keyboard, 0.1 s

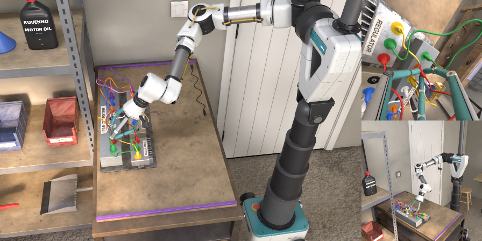R -249 1124 1060, -56 83 -8, -82 -56 -12, 9, tips 0 -11 198, 9 5 199, -9 5 199. Base. Camera 1229, 1 70 72, 100 -2 0

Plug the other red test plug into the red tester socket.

> f1 x3 thumb 0 3 -2 index -4 -2 -2 middle 4 -2 -2
